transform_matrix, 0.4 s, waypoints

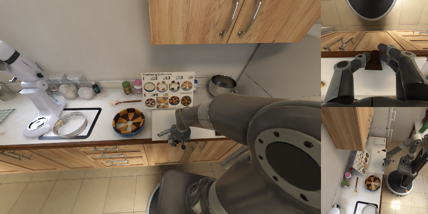R 354 120 30, 8 1 -100, -17 99 0, 23, tips 0 -23 175, 30 17 176, 0 23 177, -30 120 161. Base. Head 11 47. Camera 18 171 694, 67 13 -73, 18 -98 0
matrix: -0.983 -0.167 0.081 0.354 -0.167 0.986 0.014 0.120 -0.082 0.001 -0.997 0.030; gripper: 0.023; thumb: 0.000 -0.023 0.175; index: 0.030 0.017 0.176; middle: 0.000 0.023 0.177; ring: -0.030 0.120 0.161
base: 0.000 0.000 0.000
head: 0.186 0.822

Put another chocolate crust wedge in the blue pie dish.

matrix: -0.983 -0.167 0.081 0.354 -0.167 0.986 0.014 0.120 -0.082 0.001 -0.997 0.037; gripper: 0.007; thumb: 0.000 -0.013 0.172; index: 0.030 0.011 0.175; middle: 0.000 0.011 0.174; ring: -0.030 0.108 0.170
head: 0.184 0.821
